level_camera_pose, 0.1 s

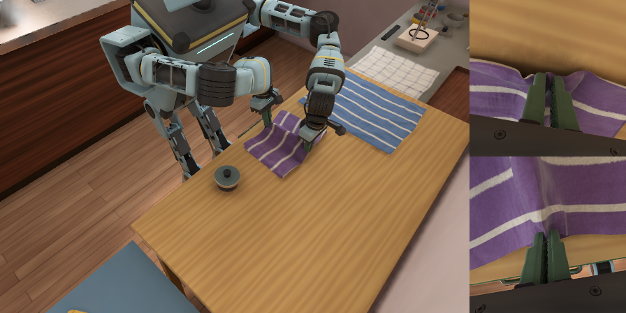R 135 836 843, 19 97 -18, -68 0 -74, 3. L 272 840 723, 1 100 2, -68 2 -73, 8. Base. Camera 1745, 1 78 63, 100 -1 0
R534709461519597482432500426003 L568710431501600502432502427008 B500500500

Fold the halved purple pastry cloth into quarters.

R527699456519597482432500426000 L562700426501600502432502426007
